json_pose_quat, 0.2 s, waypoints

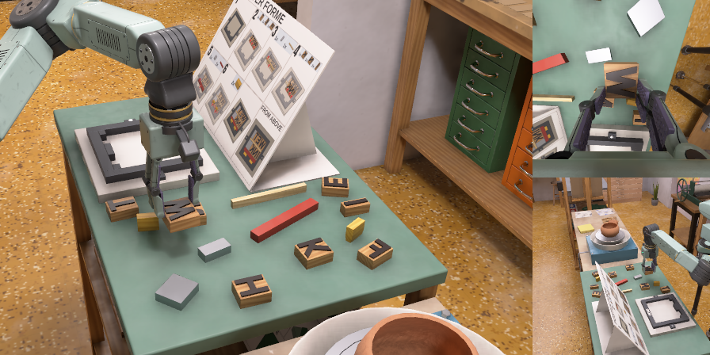R 555 -93 94, 1 0 -100, -100 2 -1, 49. Base. Camera 253 -916 713, 41 73 -55, 88 -47 4
{"arm": {"position": [0.555, -0.093, 0.094], "rotation": [0.001, -0.698, 0.716, -0.003], "gripper": 0.049}, "base": [0.000, 0.000, 0.000]}

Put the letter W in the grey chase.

{"arm": {"position": [0.564, -0.069, 0.100], "rotation": [0.001, -0.814, 0.580, 0.000], "gripper": 0.039}}
